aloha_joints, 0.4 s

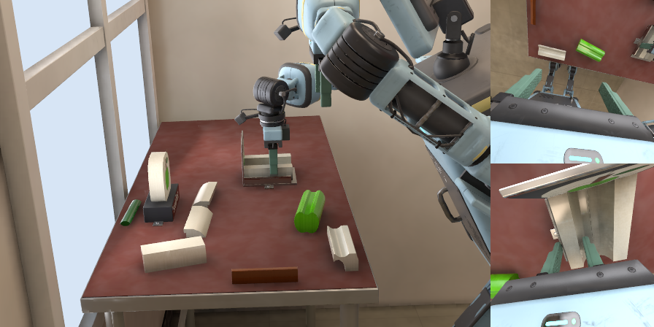R joints 114 67 -87 110 -92 92 -138, 467 -370 929, 0 -3 -100, 0 -100 3, 39. L joints 152 6 -80 88 -55 102 -91, 364 -38 1209, 0 0 -100, 0 -100 0, 110. Torso joints 407. Base. Camera 489 1311 1556, 3 -94 -34, -100 -1 -5
[2.646, 0.106, -1.405, 1.538, -0.957, 1.785, -1.587, 1.00, 1.992, 1.177, -1.525, 1.912, -1.604, 1.599, -2.410, 0.36, 0.407, 0.000, 0.000, 0.000]

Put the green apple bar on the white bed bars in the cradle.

[2.590, 0.201, -1.424, 1.628, -1.003, 1.769, -1.614, 0.64, 2.039, 1.158, -1.481, 1.931, -1.549, 1.675, -2.285, 0.69, 0.407, 0.000, 0.000, 0.000]
